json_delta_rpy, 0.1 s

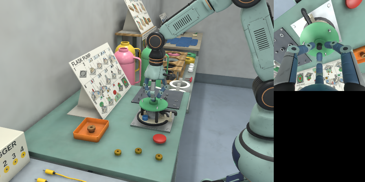R 413 -7 122, 1 0 -100, 83 56 1, 29, tips 0 -21 147, 21 12 146, -19 11 146. Base. Camera 222 915 568, 26 -87 -41, -96 -29 1

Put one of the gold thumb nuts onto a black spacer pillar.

{"arm": {"position": {"x": 0.4, "y": 6.8, "z": 10.4}, "thumb": {"thumb_x": 0.0, "thumb_y": -2.4, "thumb_z": -0.4}, "index": {"index_x": 1.7, "index_y": 1.1, "index_z": 0.0}, "middle": {"middle_x": -2.0, "middle_y": 0.9, "middle_z": -0.2}}}
